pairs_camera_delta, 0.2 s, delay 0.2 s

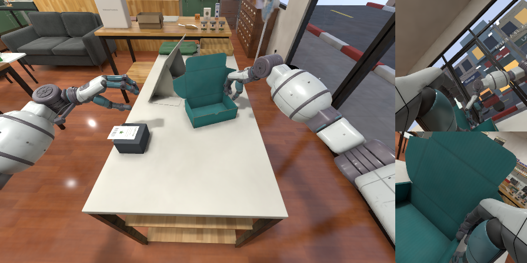R 180 -198 835, -7 59 80, -53 -70 47, 25, tips 21 35 153, 30 81 155, 6 81 154. L -260 -126 601, 80 22 56, -54 67 51, 62, tips 21 -17 153, 30 -99 155, 5 -100 155. Base. Head 0 47. Camera 1372, 0 -68 -73

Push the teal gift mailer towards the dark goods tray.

R: position x=-48 y=-50 z=+75 rotation rx=+0.4 ry=+7.4 rz=+8.2 grip=+1 thumb thumb_x=+0 thumb_y=+0 thumb_z=+0 index index_x=-1 index_y=+1 index_z=+0 middle middle_x=+0 middle_y=-1 middle_z=+0 | L: position x=+0 y=+1 z=+0 rotation rx=+0.1 ry=-0.1 rz=+0.0 grip=+1 thumb thumb_x=+0 thumb_y=+1 thumb_z=+0 index index_x=+0 index_y=+0 index_z=+0 middle middle_x=+0 middle_y=+0 middle_z=+0 | base forward=+0 left=+0 turn_left=+0.0 | head pan=-0.1 tilt=+0.0
